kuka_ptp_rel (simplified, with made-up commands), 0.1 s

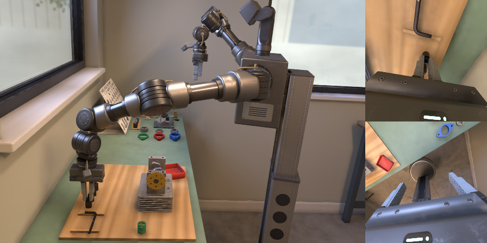R joints 131 28 -89 134 -77 40 -159, 352 -159 1272, 0 0 -100, 0 -100 0, 110. L joints 87 38 -126 46 -59 23 32, 604 519 914, 0 0 -100, 96 27 0, 12. Torso joints 843. Base. Camera 92 1431 1533, 19 -93 -30, -97 -22 6

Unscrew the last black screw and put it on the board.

L: PTP_REL {A1 -0.03, A2 0.04, A3 0.04, A4 0.09, A5 0.02, A6 -0.06, A7 0.02}
L: GRIP(26.9)
